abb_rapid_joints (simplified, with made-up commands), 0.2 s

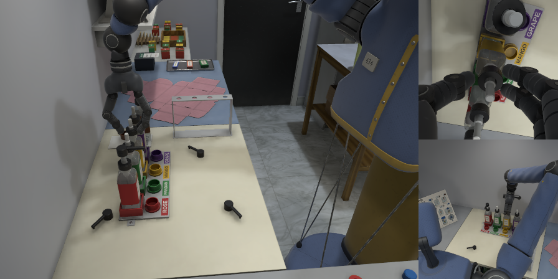R joints 124 26 -140 93 -47 31 -24, 861 -200 196, 1 14 -99, -100 1 -1, 37, tips 0 -30 177, 15 29 178, -15 29 178. Torso joints 686. Base. Camera 848 684 710, -22 -80 -55, -96 26 0
MoveAbsJ [124.3,26.5,-140.0,93.0,-47.0,31.4,-23.6], v10, fine, tool0;
g_MoveTo 36.6;
Set_thumb [0.0,-30.1,176.7];
Set_index [15.2,28.8,178.2];
Set_middle [-15.2,29.2,178.4];
Set_torso [686.4];
Set_base [0.0,0.0,0.0];

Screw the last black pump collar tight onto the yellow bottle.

MoveAbsJ [126.2,23.1,-145.2,92.3,-42.1,35.0,-46.6], v150, fine, tool0;
g_MoveTo 36.4;
Set_thumb [0.0,-30.2,176.7];
Set_index [15.2,28.9,178.1];
Set_middle [-15.2,29.3,178.4];
